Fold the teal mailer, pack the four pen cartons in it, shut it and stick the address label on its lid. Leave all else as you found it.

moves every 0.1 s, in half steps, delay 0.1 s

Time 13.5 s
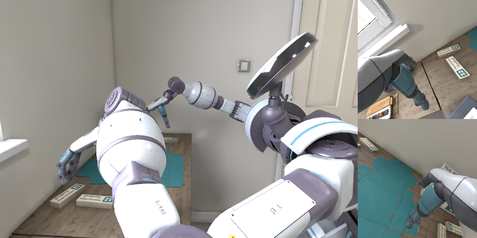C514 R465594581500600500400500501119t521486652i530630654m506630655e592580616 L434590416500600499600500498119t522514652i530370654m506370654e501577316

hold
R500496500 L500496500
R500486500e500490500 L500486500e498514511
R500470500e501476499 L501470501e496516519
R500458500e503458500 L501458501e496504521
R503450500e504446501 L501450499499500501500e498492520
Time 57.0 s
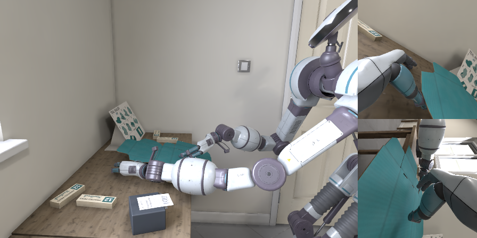C514 R509631558417552518468481407090t521503653i530613655m506613654e659633622 L438635534483539591598502518119t521513652i530370654m506370654e581605455

R501532501
R500528500503500500500
R500526500507500498500
R497524500508500497500t505499500
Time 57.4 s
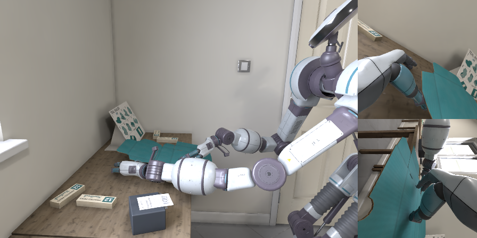C514 R510636558417552518468482407089t517504653i530613655m506613654e660634622 L438635533483539591598502518119t521514652i530370654m506370654e581605455

R497524500508500494500t507498501
R496524502507498496500t510498501
R497522503506498497500t511497501
R497518503503500497500t512497501i502500500 Lt502500500
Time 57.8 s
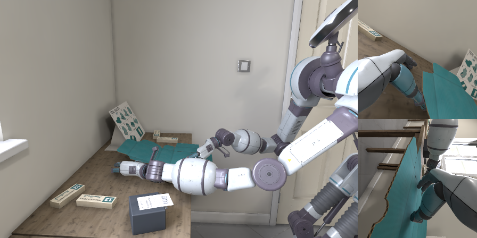C514 R510638557417552522468489406088t515504653i528613655m506613654e659634621 L438635533483539591598502518119t520514652i530370654m506370654e581605455

Rt513497500
R497516503t514496500i503499500
Rt515496500i503499500 Lt503499501
Rt516496500i504499500 L497500503
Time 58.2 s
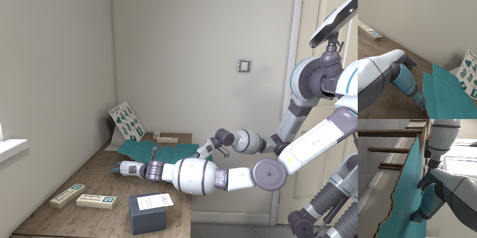C514 R510639557417552523468491406089t516504653i528614654m506613654e658634621 L438635533483539591598502518119t520515651i530370654m506370654e581605455

R499520501t517496500 L498496517497504497500
R500524503t518496500 L497490533496508499500t503501500
Rt519497500 L497486544494510497500
Ri504500500 L500486547493510499500
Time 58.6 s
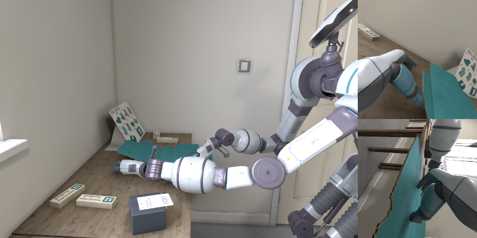C514 R509638557417551523469491406090t517503652i529613654m506613654e658634621 L438633537486540591599502514119t520513652i530370654m506370654e579602458

Rt520497501 L504480542490512499500t505501500
Rt521498501i505500501 L507474537489514498500
Rt522498501 L508472527489516498500
Rt522498500 L509476522489516498500t506501500
